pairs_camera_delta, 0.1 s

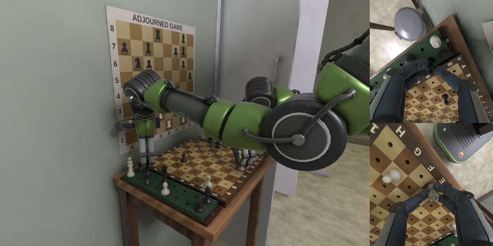R 180 128 652, 1 98 22, 29 21 -93, 4, tips 0 -10 144, 12 11 146, -12 10 146. L -114 113 612, 0 96 27, -21 -27 94, 14, tips 0 16 145, 12 -15 146, -12 -15 146. Base. Camera 327, 0 -96 -28

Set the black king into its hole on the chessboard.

R: position x=+1 y=+8 z=+1 rotation rx=+0.0 ry=+0.1 rz=-0.1 grip=+4 thumb thumb_x=+0 thumb_y=-2 thumb_z=+0 index index_x=+0 index_y=+3 index_z=+0 middle middle_x=+0 middle_y=+3 middle_z=+0 | L: position x=-1 y=+1 z=+3 grip=-7 thumb thumb_x=+0 thumb_y=-4 thumb_z=+0 index index_x=+0 index_y=+4 index_z=+0 middle middle_x=+0 middle_y=+5 middle_z=+0 | base forward=+0 left=+0 turn_left=+0.0
